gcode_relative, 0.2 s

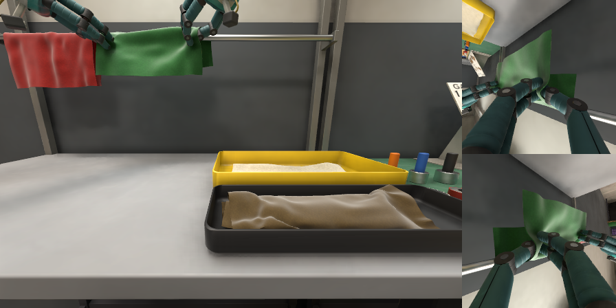R 638 94 326, 64 64 -42, -71 71 1, 0, tips 0 -4 147, 12 5 147, -12 4 148. L 637 306 319, 64 -64 -43, 71 70 0, 0, tips 0 7 146, 12 -2 147, -12 -2 147. Base. Head 0 13. Camera 193 0 135, 98 0 -22, 0 -100 0

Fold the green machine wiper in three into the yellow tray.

T1 G91 G1 X-26.5 Y-4.0 Z-1.0 A-0.9 B0.3 C0.2 S0.0
T2 G91 G1 X-26.7 Y-4.7 Z0.2 A0.4 B0.4 C-0.3 S0.0
